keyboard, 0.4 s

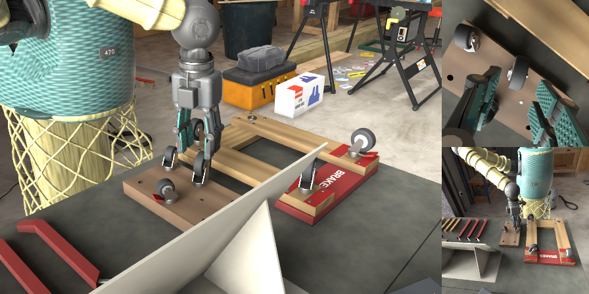R -44 384 743, 0 100 1, 92 1 -39, 47. Base. Camera 509, 0 47 88, 100 0 0

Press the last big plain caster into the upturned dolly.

> f42
